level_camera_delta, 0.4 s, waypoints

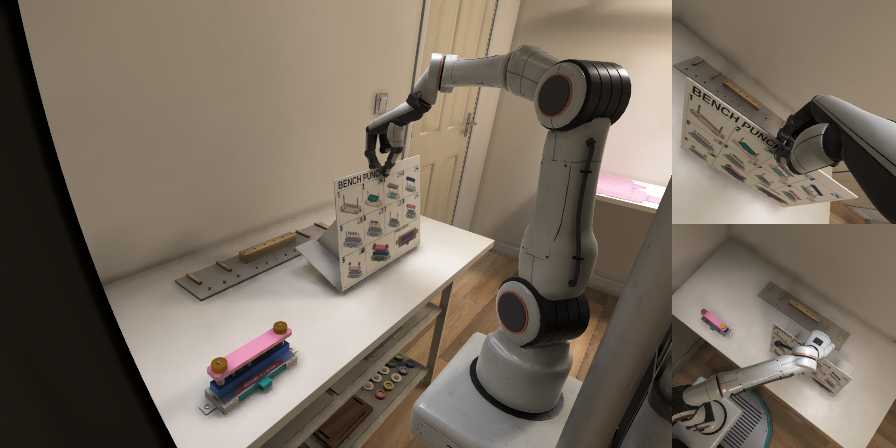R 154 307 1080, 5 100 -4, -79 6 61, 0, tips 22 59 175, 33 78 177, 9 77 177, -14 61 80, -31 60 72. Base. Camera 1406, 3 41 91, 100 -7 0

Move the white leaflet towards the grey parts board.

R484515513498500497501t502521492i499491497m499490495r500500500l501500500 B500500500
